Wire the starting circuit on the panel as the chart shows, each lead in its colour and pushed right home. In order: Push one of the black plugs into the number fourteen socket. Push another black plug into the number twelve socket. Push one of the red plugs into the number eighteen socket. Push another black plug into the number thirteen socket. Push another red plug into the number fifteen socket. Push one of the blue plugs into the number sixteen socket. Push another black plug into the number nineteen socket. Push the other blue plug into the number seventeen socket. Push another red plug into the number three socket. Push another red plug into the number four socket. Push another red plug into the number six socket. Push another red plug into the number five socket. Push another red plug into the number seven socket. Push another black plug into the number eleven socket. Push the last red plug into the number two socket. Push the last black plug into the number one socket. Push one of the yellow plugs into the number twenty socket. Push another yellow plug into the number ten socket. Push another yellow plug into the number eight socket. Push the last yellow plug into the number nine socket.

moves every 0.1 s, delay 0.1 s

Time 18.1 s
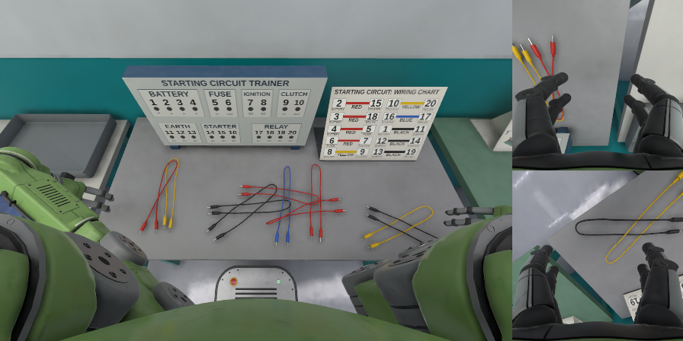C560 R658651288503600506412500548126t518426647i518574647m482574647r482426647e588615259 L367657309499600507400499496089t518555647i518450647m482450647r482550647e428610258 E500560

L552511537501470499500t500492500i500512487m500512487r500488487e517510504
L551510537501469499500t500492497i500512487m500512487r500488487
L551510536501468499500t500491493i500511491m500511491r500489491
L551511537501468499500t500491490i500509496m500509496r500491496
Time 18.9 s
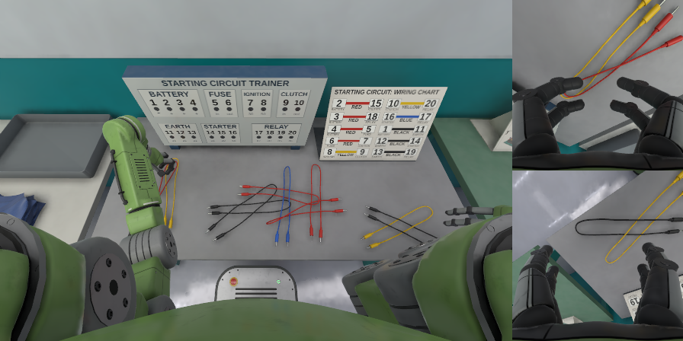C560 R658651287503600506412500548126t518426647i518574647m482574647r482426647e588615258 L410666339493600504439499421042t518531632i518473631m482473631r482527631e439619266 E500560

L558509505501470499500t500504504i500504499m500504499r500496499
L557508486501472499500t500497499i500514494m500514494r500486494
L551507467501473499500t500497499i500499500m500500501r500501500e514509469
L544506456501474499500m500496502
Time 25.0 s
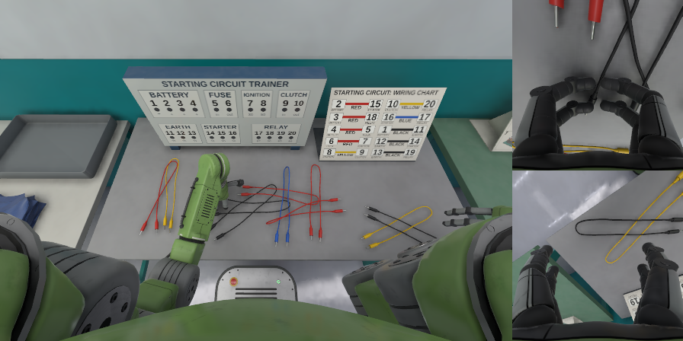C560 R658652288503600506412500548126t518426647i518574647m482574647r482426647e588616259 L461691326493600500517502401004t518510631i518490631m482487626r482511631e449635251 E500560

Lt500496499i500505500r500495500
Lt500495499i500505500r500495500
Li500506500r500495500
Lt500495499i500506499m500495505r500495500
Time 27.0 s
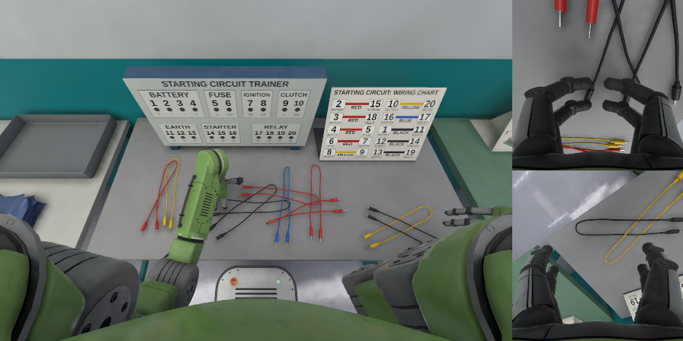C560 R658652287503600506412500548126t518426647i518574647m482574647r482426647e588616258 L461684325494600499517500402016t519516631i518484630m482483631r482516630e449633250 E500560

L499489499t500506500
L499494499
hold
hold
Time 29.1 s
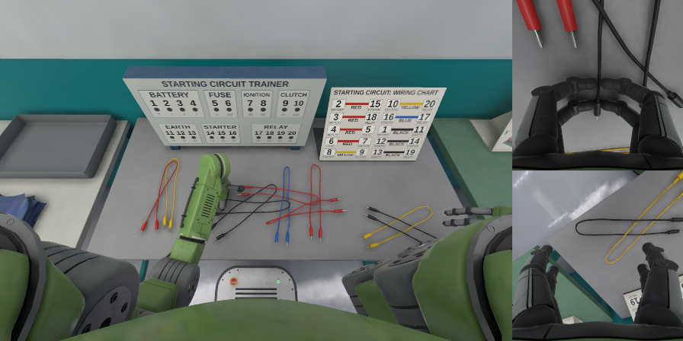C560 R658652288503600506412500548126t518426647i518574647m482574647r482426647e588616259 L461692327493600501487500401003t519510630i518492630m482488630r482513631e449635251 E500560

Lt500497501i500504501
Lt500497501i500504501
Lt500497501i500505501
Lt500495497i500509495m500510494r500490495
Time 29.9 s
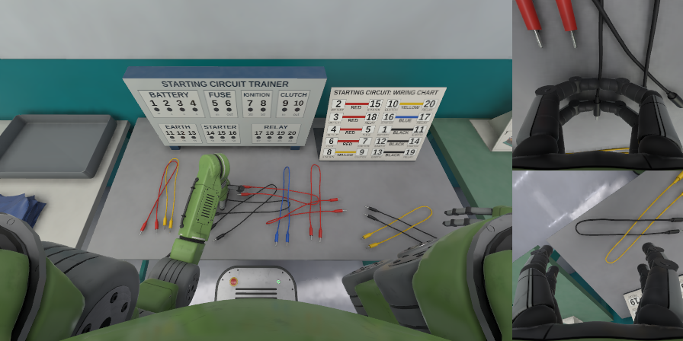C560 R658652288503600506412500548126t518426647i518574647m482574647r482426647e588616259 L461692327494600501487500401000t519508630i518495629m482489630r482510629e449635251 E500560

Lr500475482
hold
hold
L499493499
L498481499500502501500
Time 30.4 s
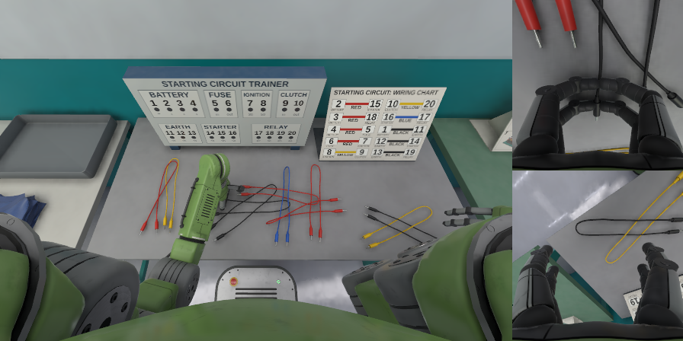C560 R658652288503600506412500548126t518426647i518574647m482574647r482426647e588616259 L461692327493600501487500401000t519508630i518495629m482489630r482510629e449635251 E500560

L498465500501510500500m500527480
L498458501500520500500r500474482
Re500501500 L495459506500528501500t500482486r500474481e501481508
L491463513500534501500i500526478m500527479
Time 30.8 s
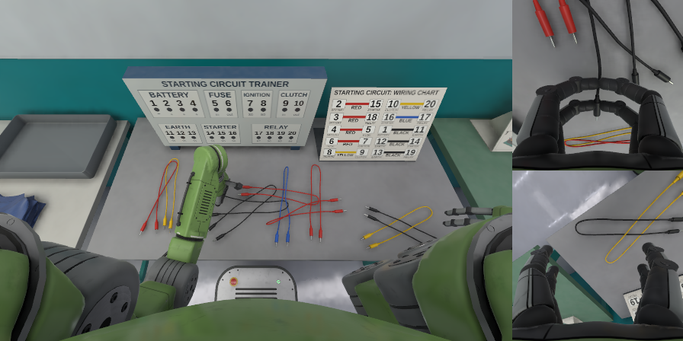C560 R658652287503600506412500548126t518426647i518574647m482574647r482426647e588616258 L461678327493600503469501405000t519508630i518495630m482489630r482511629e449632251 E500560

L487471519500536501500
L484478523500537501500
L484483526500537501500
L484486528501536501500
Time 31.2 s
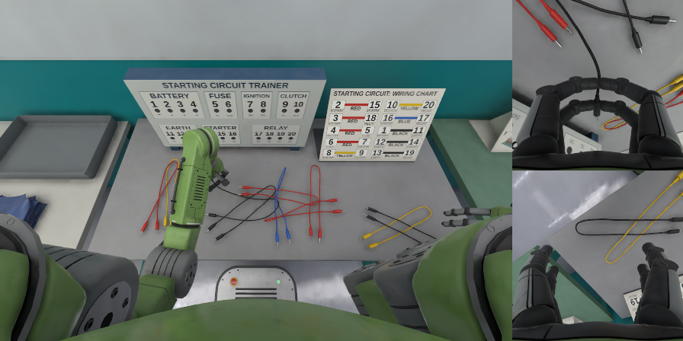C560 R658653288503600506412500548126t518426647i518574647m482574647r482426647e588617259 L456669335495600506426500433000t519508630i518495630m482489630r482510629e449626256 E500560

L485490530501536501500
L487496533501536500500
L491505538501534500500
L494514541501529500500i500527478
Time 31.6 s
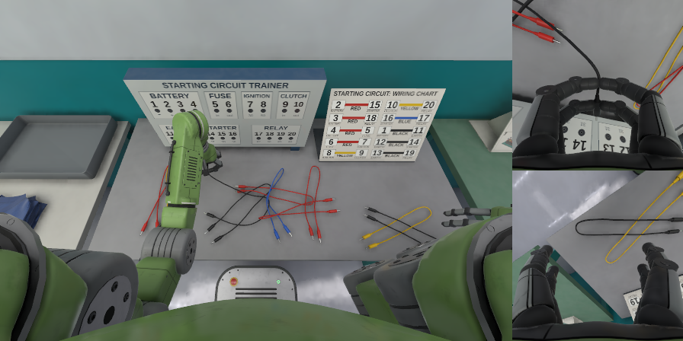C560 R658653287503600506412500548126t518426647i518574647m482574647r482426647e588617259 L450666349498600508403500477000t519508630i518494630m482489630r482510629e449622267 E500560

L496517540501518500500
L498515535
L499509526
L500503517502500500500
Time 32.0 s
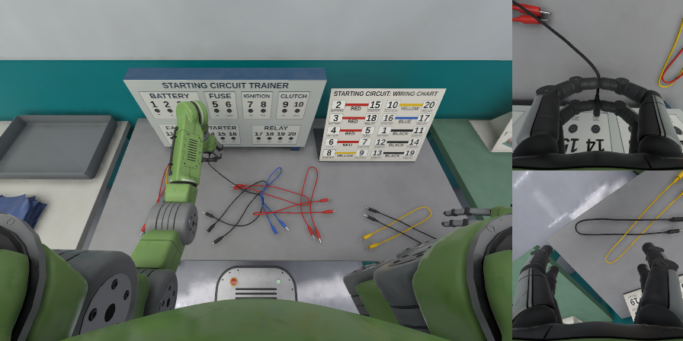C560 R658653287503600506412500548126t518426647i518574647m482574647r482426647e588617258 L449672364500600508400500499000t519508630i518495630m482489630r482510629e448619281 E500560

L500500508
hold
hold
hold
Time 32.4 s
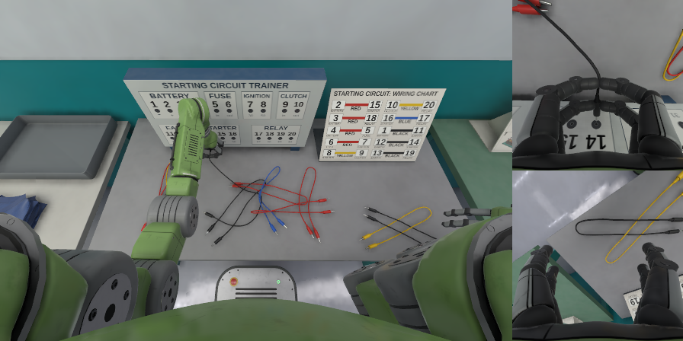C560 R658653287503600506412500548126t518426647i518574647m482574647r482426647e588617258 L449673368500600510400500499000t519508630i518495630m482489630r482510629e448618285 E500560

hold
hold
L499500502
L499500505
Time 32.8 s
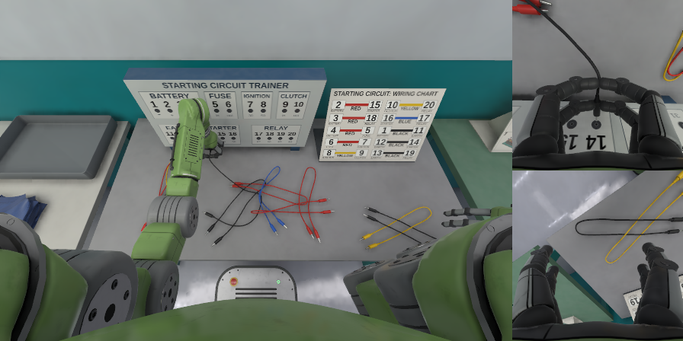C560 R658653287503600506412500548126t518426647i518574647m482574647r482426647e588617258 L449673368500600510400500499000t519508630i518495630m482489630r482510629e448619285 E500560

L499500507
L499500507
L499499508
L499498508
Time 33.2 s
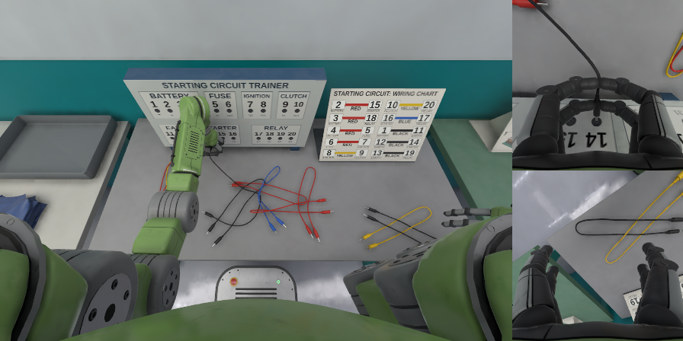C560 R658653287503600506412500548126t518426647i518574647m482574647r482426647e588617258 L449673371500600510400500499000t519508630i518495630m482489630r482510629e448618287 E500560

L499498505
hold
hold
hold
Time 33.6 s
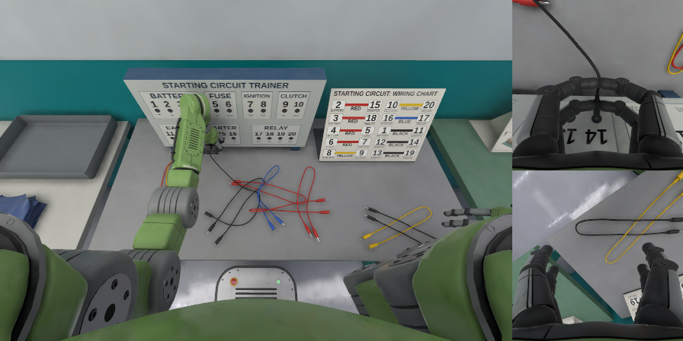C560 R658653287503600506412500548126t518426647i518574647m482574647r482426647e588617258 L449673373500600510400500499000t519508630i518495630m482489630r482510629e448617290 E500560

hold
L499497504
L499496507
L499496510
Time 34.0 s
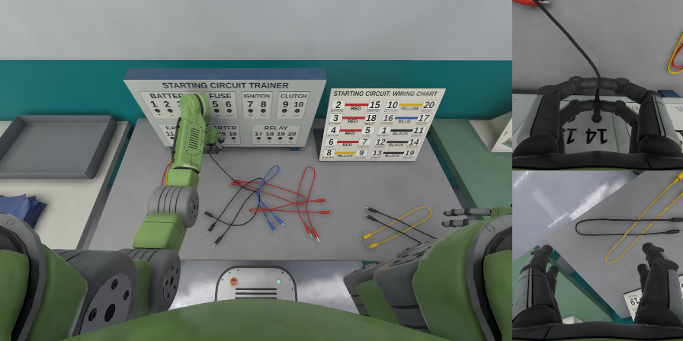C560 R658653287503600506412500548126t518426647i518574647m482574647r482426647e588617258 L449673374500600510400500499000t519508630i518495630m482489631r482510630e448616290 E500560

L499497511
L499497512
hold
hold
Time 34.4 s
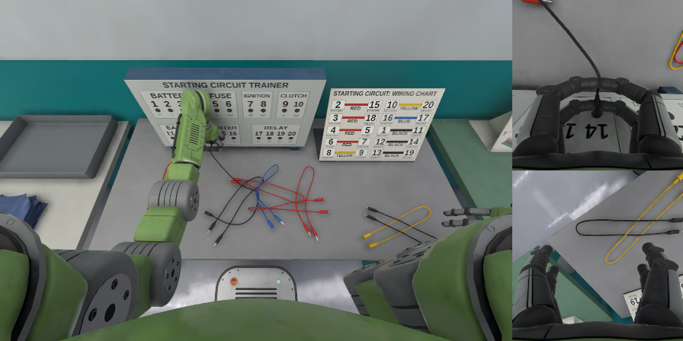C560 R658653288503600507412500548126t518426647i518574647m482574647r482426647e588617259 L450673377500600509400500499000t519508630i518495630m482490630r482511629e448615294 E500560

hold
hold
hold
L499498503t500482486i500526478m500527479r500474481
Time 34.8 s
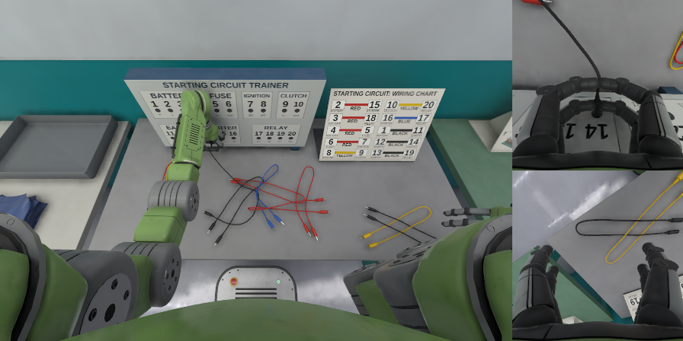C560 R658653288503600507412500548126t518426647i518574647m482574647r482426647e588617259 L450673377500600509400500499000t519508630i518495630m482490630r482511629e448615294 E500560

L499498500t500489491i500518486m500519486r500481488
L499498499t500500497i500502496m500505496r500495497
L499497498t500507500i500491500m500495500r500505501
L499491491t500508500i500489500m500494500r500506501
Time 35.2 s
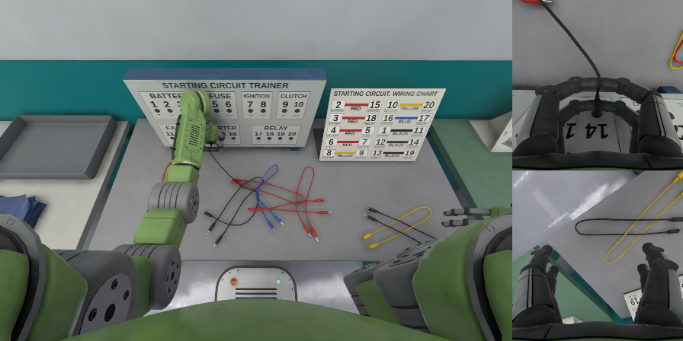C560 R658653287503600506412500548126t518426647i518574647m482574647r482426647e588617258 L449672375500600510400500499000t519509629i518494630m482489630r482511630e448615292 E500560

L499485482t500508501i500488501m500493500r500506501
L499480470500499500500t500503501i500494501m500497501
L499479460499496500500i500499500m500499500r500501500
L500484449499487500500i500501500
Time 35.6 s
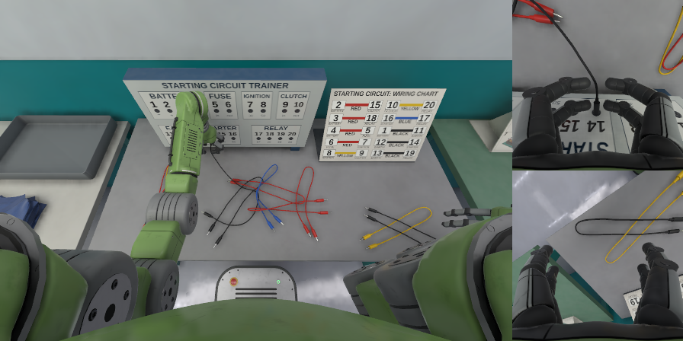C560 R658653287503600506412500548126t518426647i518574647m482574647r482426647e588617258 L449666367499599511400500498018t519517630i518483631m482483631r482517631e448617286 E500560

L501492442498477499500m500501500r500499500
L503501438498469499500
L504508439498465499500t500503500i500497500m500497500r500503500
L506515441497463499500t500508500i500492500m500492500r500508500
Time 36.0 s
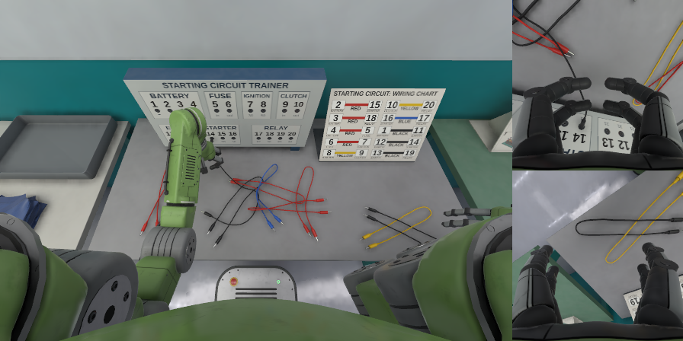C560 R658653287503600506412500548126t518426647i518574647m482574647r482426647e588617258 L451663345497599510406501465017t519516631i518484630m482484631r482516631e448622267 E500560

L508520443497463499500m500492500r500508500
L508525445498465499500
L507527447498468499500
L506526454498475499500
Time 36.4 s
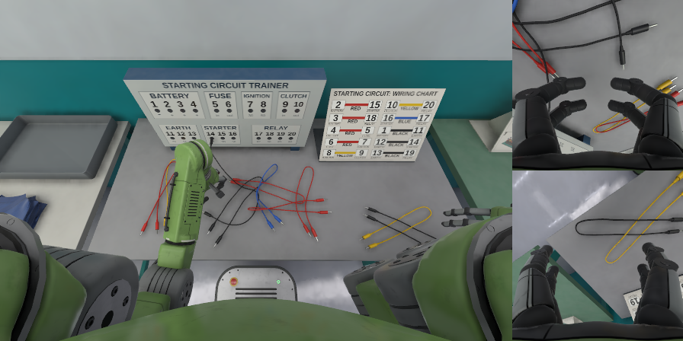C560 R658653287503600506412500548126t518426647i518574647m482574647r482426647e588617258 L454672322495600506435501424032t519524631i518476630m482476631r482524631e448628247 E500560

L504524464499483500500
L502519476499491500500
L501514485
L500507493
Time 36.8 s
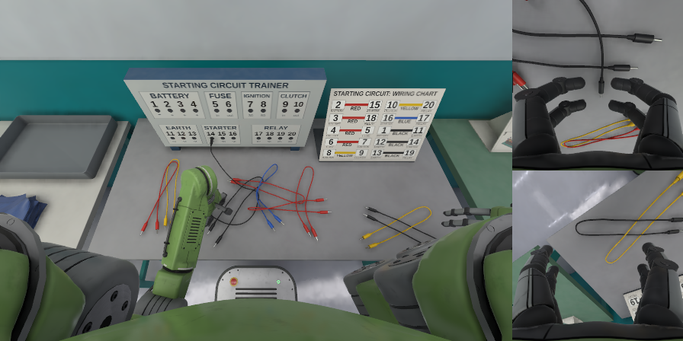C560 R658653288503600506412500548126t518426647i518574647m482574647r482426647e588617259 L456681309494600504452500412033t519524631i518476630m482476631r482524631e446632233 E500560

hold
L499500499
hold
L499501499499500498500t500496500i500503500m500503500r500497500
L499507499494499488500t500493500i500505500m500505500r500495500
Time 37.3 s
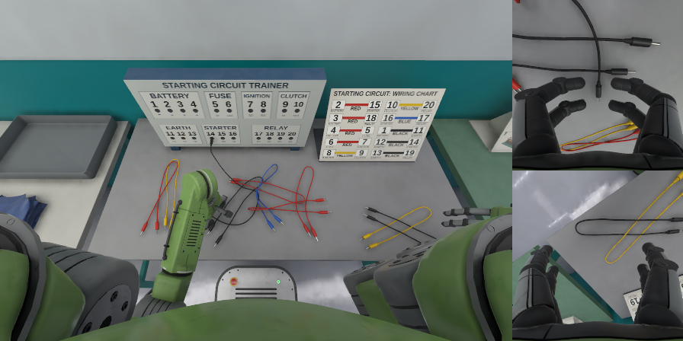C560 R658653288503600506412500548126t518426647i518574647m482574647r482426647e588617259 L456682308494600503452500412033t519524631i518476630m482476631r482524631e445632231 E500560

L499513498488498477500m500505500r500495500
L498517498484498471500i500505500m500505500r500495500
L498516499485499471500i500504500m500504500r500496500
L498514500491499481500t500503500i500501500m500501500r500499500
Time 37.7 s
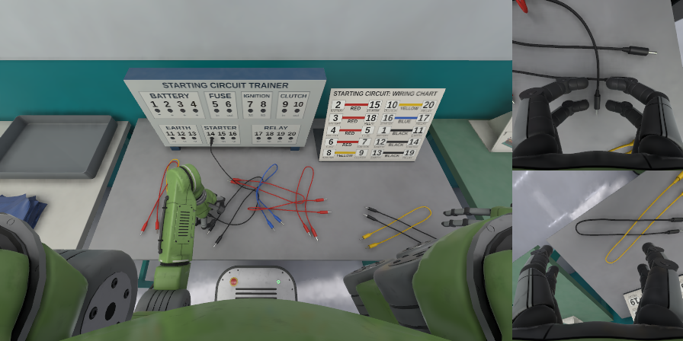C560 R658653288503600506412500548126t518426647i518574647m482574647r482426647e588617259 L457687307520597489454500411021t519518631i518481630m482481631r482519631e447633237 E500560

L499511499t500498498i500506497m500506497r500494497
L500508498499500499500t500499500i500502500m500502500r500498500
L500506498t500495500i500504500m500504500r500495500
Lt500496501i500503502m500503502
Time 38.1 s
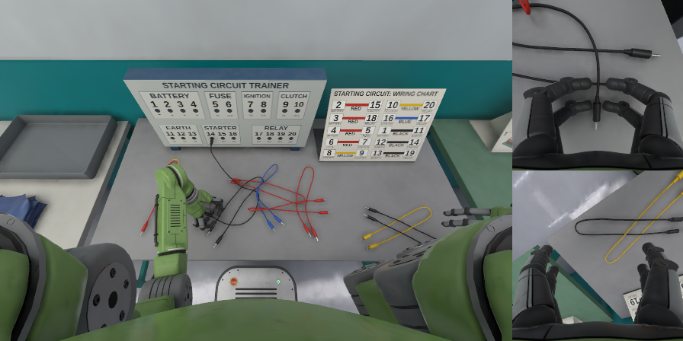C560 R658653287503600506412500548126t518426647i518574647m482574647r482426647e588617258 L457691306537591481455500411016t519517630i518485629m482485629r482515629e448634242 E500560

Lt500496501i500504501m500503502r500497502
Lt500496500i500505500m500504501r500497501
L499504498500500500500t500496500i500505500m500499501r500501501
L499504498t500496500i500505500
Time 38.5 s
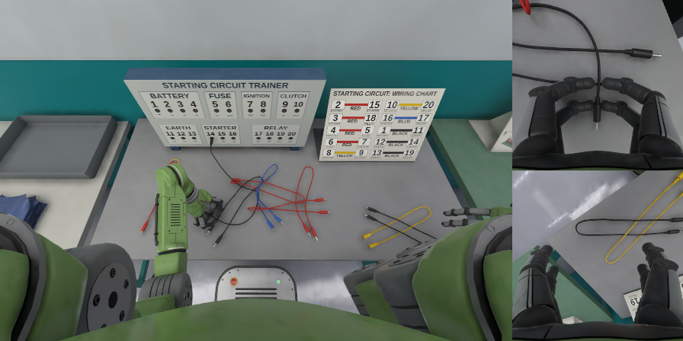C560 R658653288503600506412500548126t518426647i518574647m482574647r482426647e588617259 L457691307536591482455500411007t519512631i518489631m482488630r482513630e447634243 E500560

Lt500496500i500505500
Lt500496500i500504500
Lt500496500
Lt500498498i500505497m500504499r500496499
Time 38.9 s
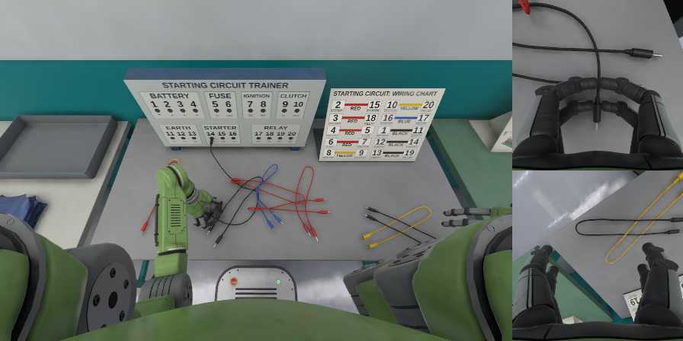C560 R658653288503600506412500548126t518426647i518574647m482574647r482426647e588617259 L457691307536591482455500411000t519507631i518494631m482487629r482513629e447634243 E500560

Lt500493493i500514490m500512494r500488494
Lt500487488i500522482m500521487r500479487
Lt500484486i500525478m500524483r500476483
Lt499484488i500524480r500477484
L499501498
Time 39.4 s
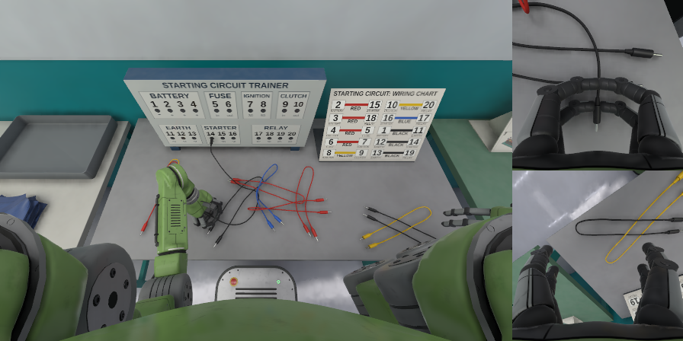C560 R658653288503600506412500548126t518426647i518574647m482574647r482426647e588617259 L457692307536591482455500411000t519506629i518496629m482490628r482510628e447634243 E500560

L497497499m500523485r500478485
L495493501500502500500
L488493506500506500500t501485488
L481497509500509500500
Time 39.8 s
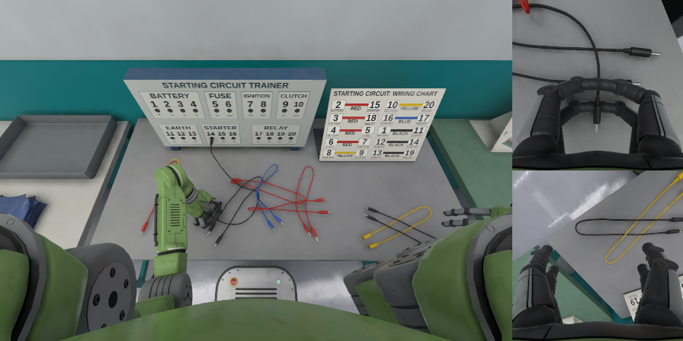C560 R658653288503600506412500548126t518426647i518574647m482574647r482426647e588617259 L456691307536591481454500411000t518506629i518496629m482490628r482510627e447634243 E500560

L481502509500509500500
L486506506500507500500i500523481
L492506503500504500500t499489492i500517487m500518490r500482490
L496504500501502501500t500497498i500505496m500509498r500492498
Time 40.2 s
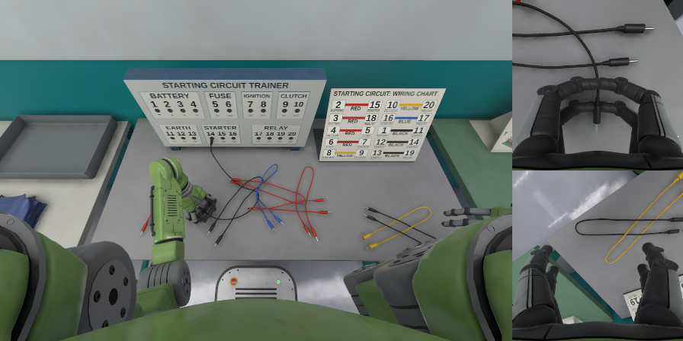C560 R658653287503600506412500548126t518426647i518574647m482574647r482426647e588617258 L450691310534591477444500417000t519506629i518496629m482490628r482510627e446632249 E500560

L499502498505501507500t500503501i500495501m500501502r500499502
L501504497509500513500t500504501i500494501m500501502r500500502
L501505497511500516500m500501502r500499502
L501506497511500515500i500497501
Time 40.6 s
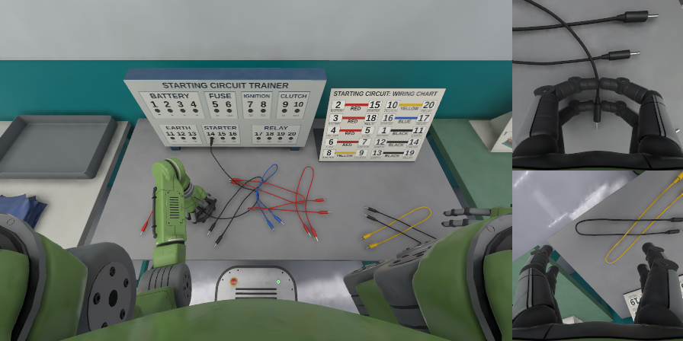C560 R658653288503600506412500548126t518426647i518574647m482574647r482426647e588617259 L449692311525595483442500418000t519509630i518493630m482489630r482512630e447633246 E500560

L501506497510500514500r500497501
L500506497509499513500t500497501i500502501m500500501r500500501
L500505498507499510500t500495500i500505500
L500504498505500507500
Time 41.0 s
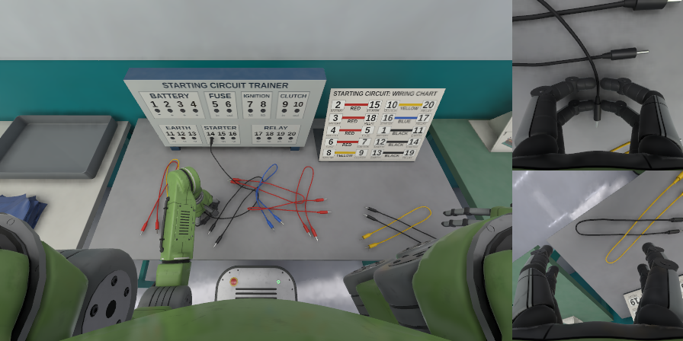C560 R658653288503600506412500548126t518426647i518574647m482574647r482426647e588617259 L449693311504600497443500418003t519510630i518490631m482489631r482512631e447635237 E500560

L499503498503500503500t500496500i500505500
L499503498t500496500i500505500m500500499r500500499
Lt500497498i500506497m500507496r500493496
Lt500490493i500517489m500518489r500482489
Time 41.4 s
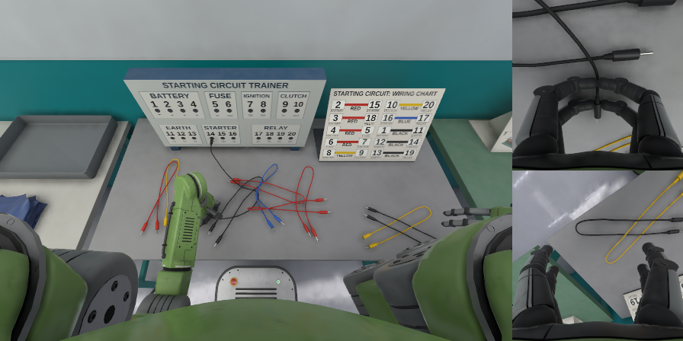C560 R658653288503600506412500548126t518426647i518574647m482574647r482426647e588617259 L449693311498600502443500418000t519507631i518492631m482488631r482513631e447635233 E500560

Lt500484486i500525479m500526481r500474481
Lt500482485i500527477m500527479r500473479
L499501499i500527478r500474480
L499493504t500483486m500526480
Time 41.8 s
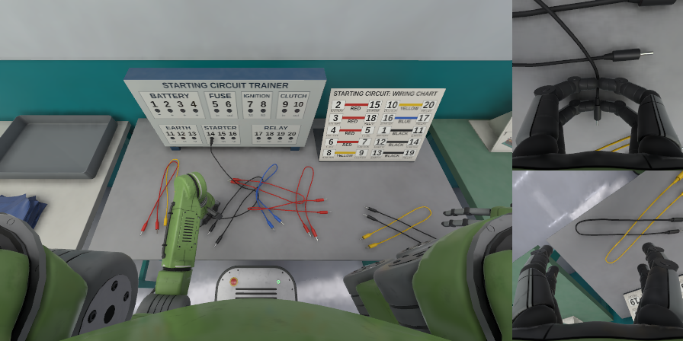C560 R658653288503600506412500548126t518426647i518574647m482574647r482426647e588617259 L449693311498600502443500418000t519506630i518493630m482490630r482510629e447635233 E500560

L499483511500501501500r500474481
L499470519501505501500t500482486
L499462525501510501500
L494458532501516501500m500527480
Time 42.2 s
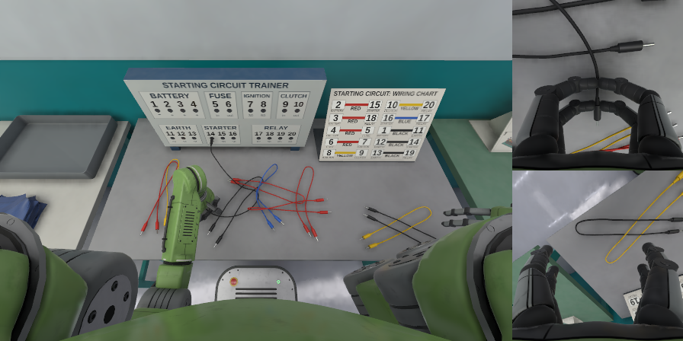C560 R658653288503600506412500548126t518426647i518574647m482574647r482426647e588617259 L449687315497600502440500420000t519506631i518493630m482490630r482510629e447634238 E500560

L488459538501521501500t500482485
L480465543501525501500
L474472546501527501500
L469476546502528501500
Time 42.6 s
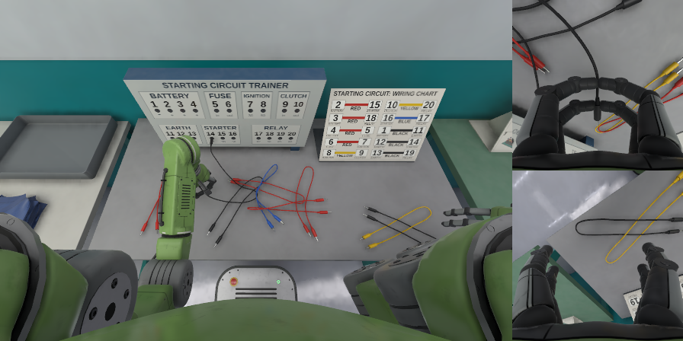C560 R658653288503600506412500548126t518426647i518574647m482574647r482426647e588617259 L444671331497600504421500439000t519506631i518493631m482490629r482510629e447629253 E500560

L464479542502528501500
L456487527502528501500
L452498515503526500500e485491515
L462513520503522500500e486495516
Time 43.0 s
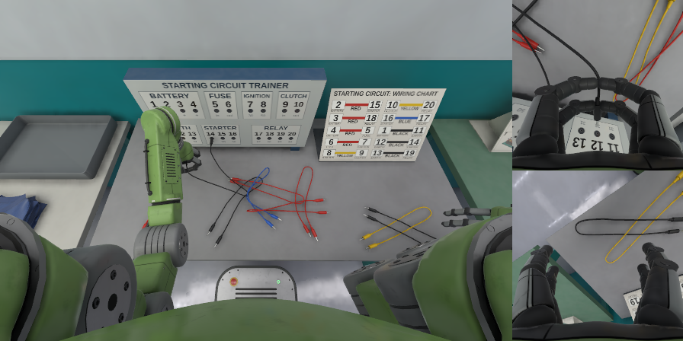C560 R658653287503600506412500548126t518426647i518574647m482574647r482426647e588617258 L430663347498600507403500474000t519506631i518493631m482490629r482510629e443622269 E500560

L479524533502517501500
L492525539501509501500
L498519537
L500510528
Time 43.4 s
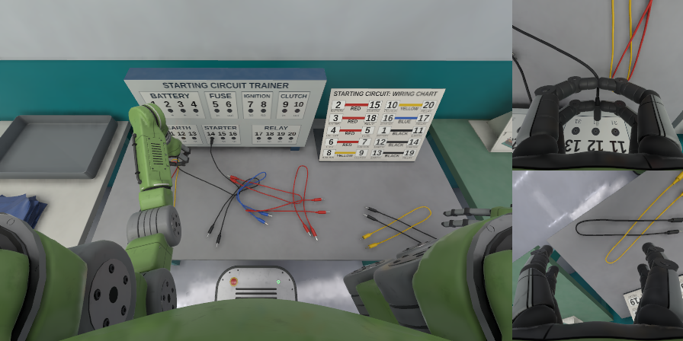C560 R658653287503600506412500548126t518426647i518574647m482574647r482426647e588617259 L420671359500600508400501498000t519506631i518493631m482490629r482510629e438620280 E500560

L501504518502500500500
L500500508
hold
hold
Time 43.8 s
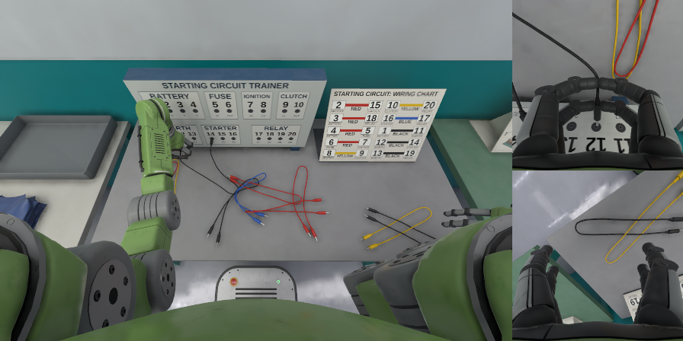C560 R658653287503600506412500548126t518426647i518574647m482574647r482426647e588617258 L419673367500600509400500499000t519506631i518493631m482490629r482510629e437618286 E500560

L500500499
hold
hold
hold
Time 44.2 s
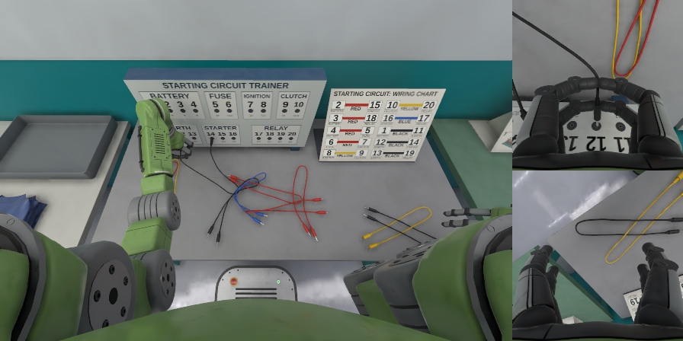C560 R658653287503600506412500548126t518426647i518574647m482574647r482426647e588617258 L420673367500600509400500499000t519506631i518493631m482490629r482510629e437618286 E500560

L500500499
hold
L499500499
hold
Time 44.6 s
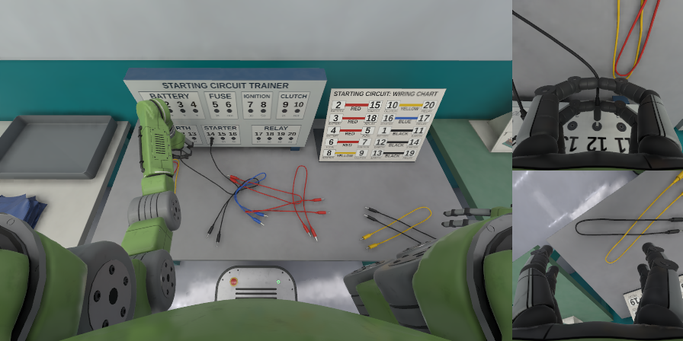C560 R658653287503600506412500548126t518426647i518574647m482574647r482426647e588617258 L420674367500600510400500499000t519506631i518493631m482490629r482510629e437618286 E500560

hold
hold
L499501501498500500500e499502507
L500502504497500500500i500527477e499499512
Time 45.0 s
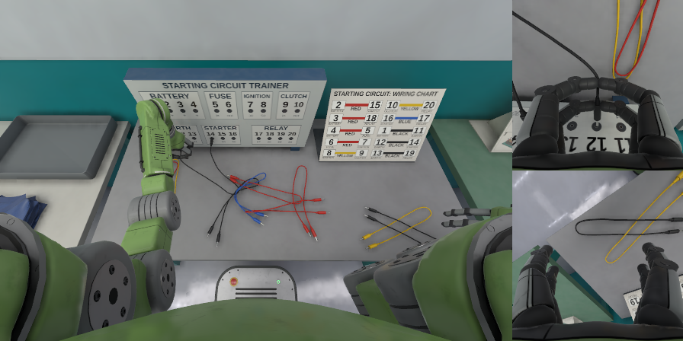C560 R658653287503600506412500548126t518426647i518574647m482574647r482426647e588617258 L420674367500600509400500498000t519506631i518493631m482490629r482510629e437618286 E500560

L500502506497500500500
L499499506
L498500505
L499499505
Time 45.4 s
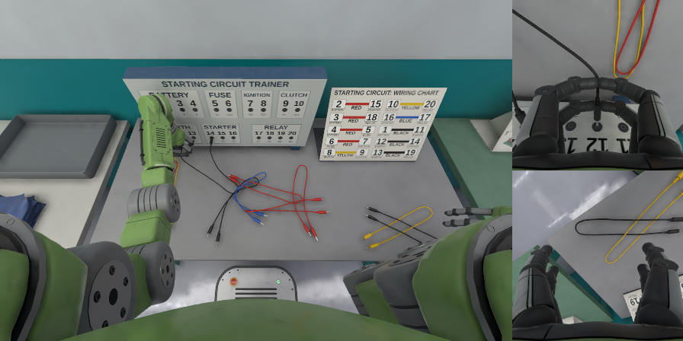C560 R658652287503600506412500548126t518426647i518574647m482574647r482426647e588616258 L420673369500600506400500498000t519506631i518493631m482490629r482510629e437616290 E500560

L499499504501500500500
L499498503
L498497502502500500500
L498497502
